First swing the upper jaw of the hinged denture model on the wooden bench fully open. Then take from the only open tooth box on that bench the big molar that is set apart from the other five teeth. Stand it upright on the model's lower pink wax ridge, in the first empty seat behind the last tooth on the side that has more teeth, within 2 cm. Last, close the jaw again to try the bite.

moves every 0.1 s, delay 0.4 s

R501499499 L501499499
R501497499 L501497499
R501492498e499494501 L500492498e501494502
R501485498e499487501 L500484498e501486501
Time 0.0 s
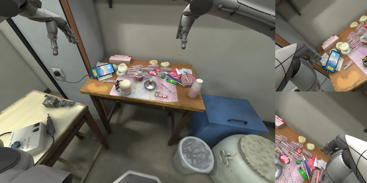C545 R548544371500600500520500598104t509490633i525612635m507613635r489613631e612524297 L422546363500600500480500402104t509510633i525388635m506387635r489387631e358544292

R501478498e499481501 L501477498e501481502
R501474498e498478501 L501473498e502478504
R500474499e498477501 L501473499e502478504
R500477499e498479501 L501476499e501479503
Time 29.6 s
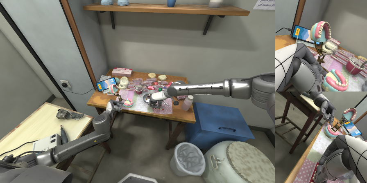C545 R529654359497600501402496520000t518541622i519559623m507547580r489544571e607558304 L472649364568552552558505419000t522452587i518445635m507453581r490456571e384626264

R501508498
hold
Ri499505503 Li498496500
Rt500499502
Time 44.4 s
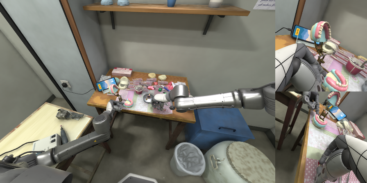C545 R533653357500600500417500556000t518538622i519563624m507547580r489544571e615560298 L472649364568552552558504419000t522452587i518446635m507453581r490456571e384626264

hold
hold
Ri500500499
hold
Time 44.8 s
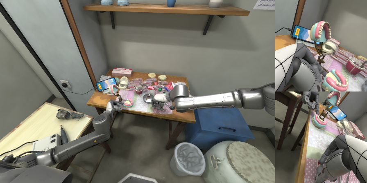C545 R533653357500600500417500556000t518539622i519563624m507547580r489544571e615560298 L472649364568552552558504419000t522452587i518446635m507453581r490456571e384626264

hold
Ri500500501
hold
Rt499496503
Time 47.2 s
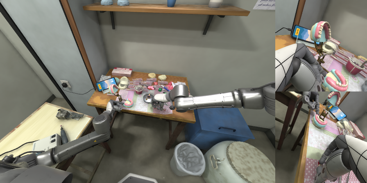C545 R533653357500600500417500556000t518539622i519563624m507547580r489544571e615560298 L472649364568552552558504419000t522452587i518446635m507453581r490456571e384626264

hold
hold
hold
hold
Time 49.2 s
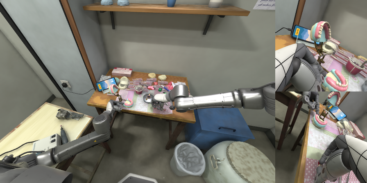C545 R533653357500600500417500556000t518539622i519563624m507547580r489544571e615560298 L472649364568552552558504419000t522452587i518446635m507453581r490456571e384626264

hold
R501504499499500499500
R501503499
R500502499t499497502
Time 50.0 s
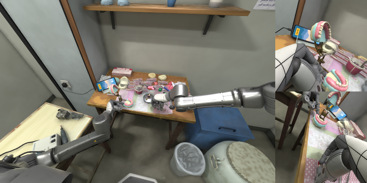C545 R533653357501600499417501556001t518538622i519563624m507547580r489544571e615560298 L472649364568552552558504419000t522452587i518446635m507453581r490456571e384626264

hold
R501500499t499495502i500502500
R501498499
R501495499
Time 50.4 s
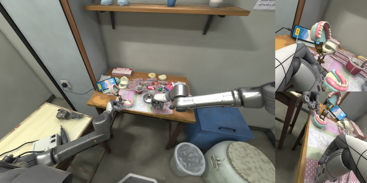C545 R533653357501600499417501556001t518538622i519563624m507547580r489544571e615559298 L472649364568552552558504419000t522452587i518446635m507453581r490456571e384626264

R501491499500499499500
R502487499500495500500t500501499 Li498492501
R505486498500491500500t501503498
R507490498500488500500
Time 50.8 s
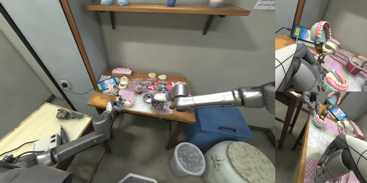C545 R533652357501600499417501556006t517534624i519564624m507547580r489544571e615559298 L472649363568552551558504419000t522452587i518446635m507453581r490456571e384626263

R509494498500486500500e477455515
R509496499500486500500e485474509
R508496498500486500500e503503498
R506497495499487501500e511519494
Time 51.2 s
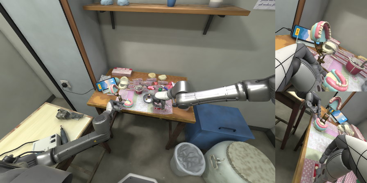C545 R534648356501600500412501548004t517535623i519565624m507547580r489544571e614551299 L472649363568552552558504419000t522452587i518446635m507453581r490456571e384626263

Re508516496
hold
hold
hold
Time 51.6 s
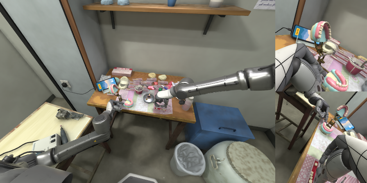C545 R538646356500600500404500528003t517536622i519565624m507547580r489544571e612543301 L472649363568552551558504419000t522452587i518446635m507453581r490456571e384626263

hold
hold
Rt500498502i499504503
Rt497488509i497517510
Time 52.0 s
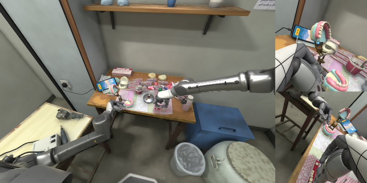C545 R538646356500600500403500526003t517536622i519565624m507547580r489544571e613545301 L472649363568552551558504419000t522452587i518446635m507453581r490456571e384626263

Rt494470513i497534512
Rt493461508i498536507
Rt495467501i501527500
Ri501513497
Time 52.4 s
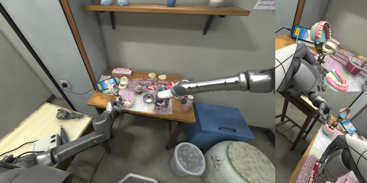C545 R538646356500600500403500526006t517535624i518567626m507547580r489544571e612545301 L472649363568552552558504419000t522452587i518446635m507453581r490456571e384626263

Li498493501
hold
hold
hold
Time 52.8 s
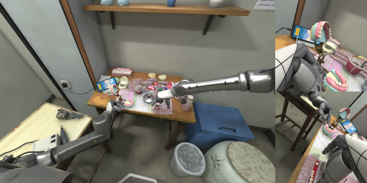C545 R538646356500600500403500526068t509494634i516609635m507547580r489544571e612545301 L472649363568552552558504419000t522452587i518446635m507453581r490456571e384626263

hold
hold
hold
hold
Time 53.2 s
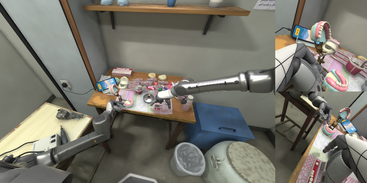C545 R538646356500600500403500526074t509490633i516612634m507547580r489544571e612545301 L472649363568552552558504419000t522452587i518446635m507453581r490456571e384626263

hold
hold
hold
hold
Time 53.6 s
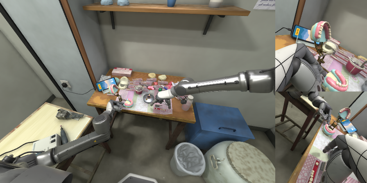C545 R538646356500600500403500526074t509490633i516612634m507547580r489544571e612545301 L472649363568552552558504419000t522452587i518446635m507453581r490456571e384626263

hold
hold
hold
hold
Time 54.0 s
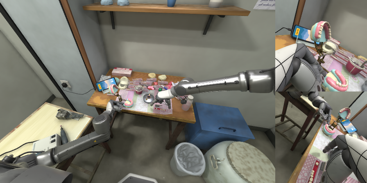C545 R538646356500600500403500526074t509490633i516612634m507547580r489544571e612545301 L472649363568552552558504419000t522452587i518446635m507453581r490456571e384626263

hold
hold
hold
hold
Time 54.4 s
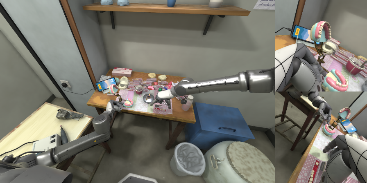C545 R538646356500600500403500526074t509490633i516612634m507547580r489544571e612545301 L472649363568552552558504419000t522452587i518446635m507453581r490456571e384626263

hold
hold
hold
hold
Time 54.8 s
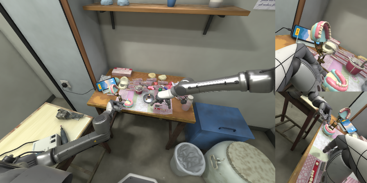C545 R538646356500600500403500526074t509490633i516612634m507547580r489544571e612545301 L472649363568552552558504419000t522452587i518446635m507453581r490456571e384626263

hold
Li498492501
hold
hold
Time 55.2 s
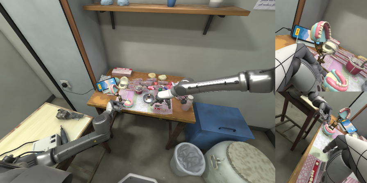C545 R538646356500600500403500526074t509490633i516612634m507547580r489544571e612545301 L472649363568552552558504419000t522452587i518446635m507453581r490456571e384626263

hold
hold
hold
hold
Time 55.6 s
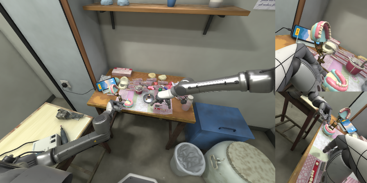C545 R538646356500600500403500526074t509490633i516612634m507547580r489544571e612545301 L472649363568552552558504419000t522452587i518446635m507453581r490456571e384626263

hold
hold
hold
hold
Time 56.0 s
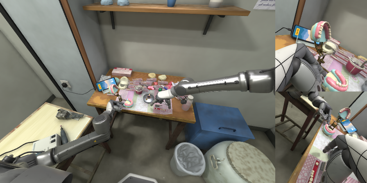C545 R538646356500600500403500526074t509490633i516612634m507547580r489544571e612545301 L472649363568552552558504419000t522452587i518446635m507453581r490456571e384626263

hold
hold
hold
hold
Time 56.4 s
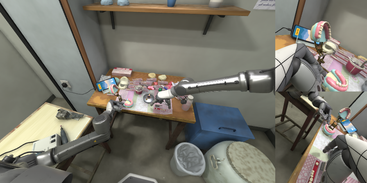C545 R538646356500600500403500526074t509490633i516612634m507547580r489544571e612545301 L472649363568552552558504419000t522452587i518446635m507453581r490456571e384626263

hold
hold
hold
hold
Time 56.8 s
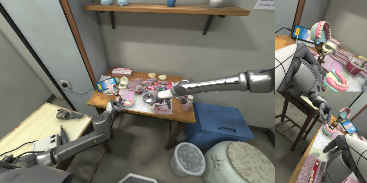C545 R538646356500600500403500526074t509490633i516612634m507547580r489544571e612545301 L472649363568552552558504419000t522452587i518446635m507453581r490456571e384626263

hold
hold
hold
hold
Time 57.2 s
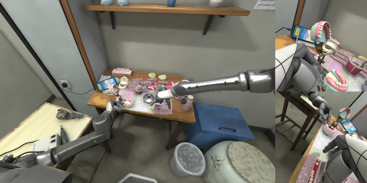C545 R538646356500600500403500526074t509490633i516612634m507547580r489544571e612545301 L472649363568552552558504419000t522452587i518446635m507453581r490456571e384626263

hold
hold
hold
hold
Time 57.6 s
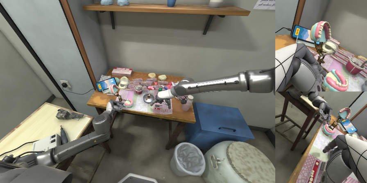C545 R538646356500600500403500526074t509490633i516612634m507547580r489544571e612545301 L472649363568552552558504419000t522452587i518446635m507453581r490456571e384626263

hold
hold
hold
hold
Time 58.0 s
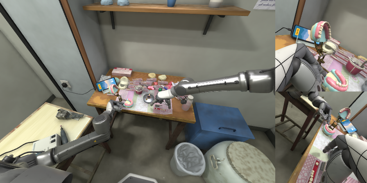C545 R538646356500600500403500526074t509490633i516612634m507547580r489544571e612545301 L472649363568552552558504419000t522452587i518446635m507453581r490456571e384626263

hold
hold
hold
hold
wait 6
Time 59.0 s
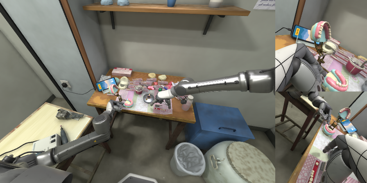C545 R538646356500600500403500526074t509490633i516612634m507547580r489544571e612545301 L472649363568552552558504419000t522452587i518446635m507453581r490456571e384626263

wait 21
R503500498501501501500t501504501i500493502
R507500497501502502500t501508501i500490502
R509502497501502503500t502510501i500488501
R508503497500502503500t502510500i500490500
R505503498t501505500i500497500
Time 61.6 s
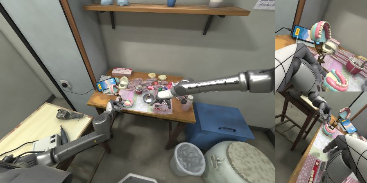C545 R538646356500600500403500526073t509490633i516612634m507547580r489544571e613545300 L472649363568552552558504419000t522452587i518446635m507453581r490456571e384626263

R502503499t501503500i500498500
R500503500t500501500i500498500
R499503499t500511500i500488500m500500498r500500498
R499503499t500501500i500500499m500500499r500499500
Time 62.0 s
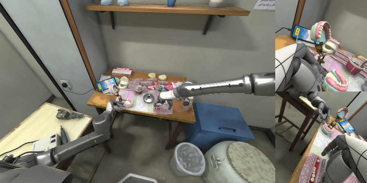C545 R541647355496600500404496529053t511503634i516597636m507547580r489544571e616547298 L472649363568552552558504419000t522452587i518446635m507453581r490456571e384626263

R500503499t500506500i500495500r500500499
R500503500t500497500i500506500m500500501r500500501
R500503500
R500503499
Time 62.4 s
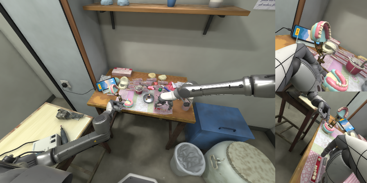C545 R541649354496600500404496529044t512509634i516590636m507547579r489544570e616548298 L472649363568552551558504419000t522452587i518446635m507453581r490456571e384626263

R500503499
R500503499
R500502499
R500501499
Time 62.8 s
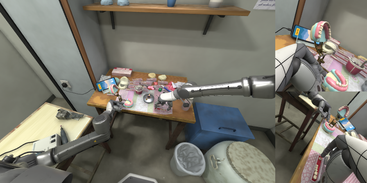C545 R541650355496600500404496529048t511507634i516596636m507547580r489543571e616549298 L472649363568552552558504419000t522452587i518446635m507453581r490456571e384626263

hold
hold
R500500500
hold
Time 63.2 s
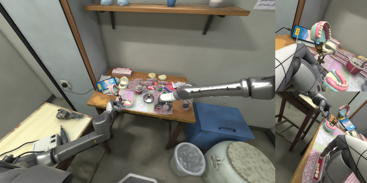C545 R541652355496600500404496529049t511506634i516596636m507547580r489543571e616550298 L472649363568552552558504419000t522452587i518446635m507453581r490456571e384626263

hold
hold
R500500499
R499501499500500499500
hold
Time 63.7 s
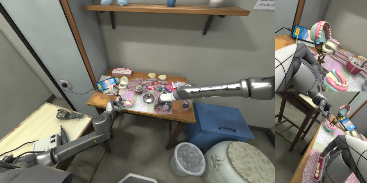C545 R541652355496600500404496529049t511506634i516596636m507547580r489543571e616551298 L472649363568552552558504419000t522452587i518446635m507453581r490456571e384626263

R499501499500500499500t500499500
R500501499
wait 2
R500498499
R500495499
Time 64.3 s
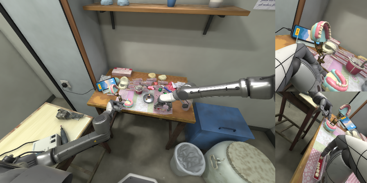C545 R541652355497600500404497529049t511506634i516596636m507547580r489543571e615550299 L472649363568552552558504419000t522452587i518446635m507453581r490456571e384626263

R500492499e498491502
R500491499e499492501 Li499493501
R500493500
hold
hold
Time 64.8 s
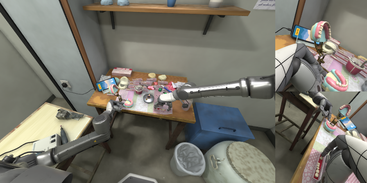C545 R541651355498600500404498529050t511506634i516596636m507547580r489543571e615549298 L472649363568552552558504419000t522452587i518446635m507453581r490456571e384626263

Li498493501
Ri500499500
R498499500t501503500i500496500
R497499500t501506500i500492500
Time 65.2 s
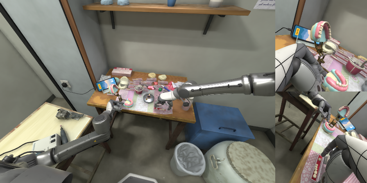C545 R541649355498600500404498529050t511506634i516596636m507547580r489543571e615546299 L472649363568552551558504419000t522452587i518446635m507453581r490456571e384626263

R497499500t502509500i500490500
R497499500t502509500i500490500
R497498501t502509500i500490500
R497498501t501508500i500489500
R496499500t501507500i500489500
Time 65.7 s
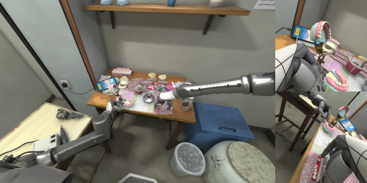C545 R541649355498600500404498529043t512510634i516590636m507547580r489543571e615546299 L472649363568552552558504419000t522452587i518446635m507453581r490456571e384626263

R496500500t501508500i500489500
R496499500t502509500i500494500
R497499500t501510500i500494500
R497499500500501500500 Li498492501
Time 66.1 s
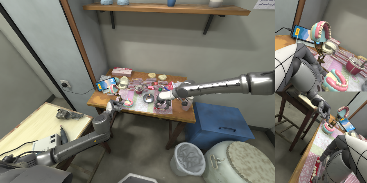C545 R539648355498600500404498529023t514522634i516575636m507547580r489543571e614546300 L472649363568552552558504419000t522452587i518446635m507453581r490456571e384626263

R497500500t501509497i502487496m500500499r500500499
R497500500t500501500i500498500m499500500r499500500
R497500500t500501501m500500501r500500501
R497499501t500500501m500500501r500500501
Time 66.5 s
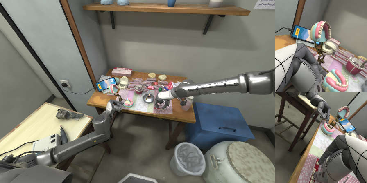C545 R538648356498600500404498530008t516533634i517567636m507547580r489543571e612546301 L472649363568552552558504419000t522452587i518446635m507453581r490456571e384626263

R497500501t500508498i501492497m500500499r500500499
R496500500t500501500i500500499m500500499r500500499
R496500500i500502500
R496500500m500500501
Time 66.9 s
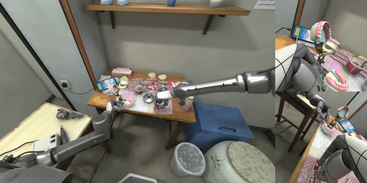C545 R536648356498600500405498530004t516535634i517564636m507547580r489543572e612546301 L472649363568552552558504419000t522452587i518446635m507453581r490456571e384626263

R497500500
R497500500
R497500500
R497500500500500499500
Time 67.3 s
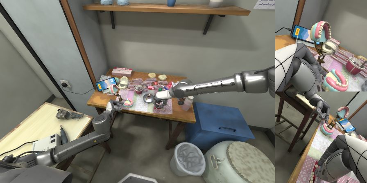C545 R535648357498600500405498530002t516537634i517563635m507547580r489543571e610546302 L472649363568552551558504419000t522452587i518446635m507453581r490456571e384626263

R497500501
hold
hold
hold
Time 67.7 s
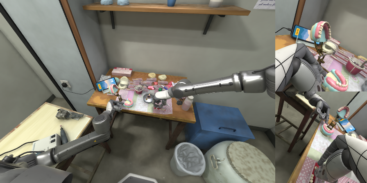C545 R534649357498600500405498530002t516537634i517563635m507547581r489543571e609546303 L472648363568552552558504419000t522452587i518446635m507453581r490456571e384626263

R500501499501501502500t500501500
R500502498501501503500t500506498i500497499m500500499
R500503498t500502500i499500501
R500504499t500502500i500499500
R500504499t500507498i501493498m500500498r500500498
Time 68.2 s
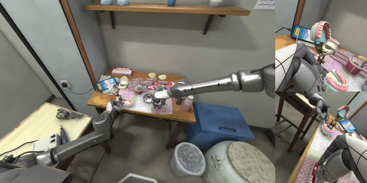C545 R533649358499600500405499530002t516537634i517563635m507547581r489543571e608546304 L472648363568552551558504419000t522452587i518446635m507453581r490456571e384626263

R500503499t500499500i500499500m500500501r500500501
R500502499i499502501m500500501r500500501
R500503499t499495501i499504501
hold
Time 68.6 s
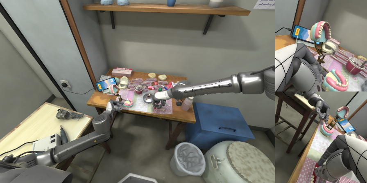C545 R533650357496600501405496531000t517540634i517563635m507547580r489543571e609548303 L472648363568552551558504419000t522452587i518446635m507453581r490456571e384626263

Ri500503501
hold
Rt499497501
Ri499503501
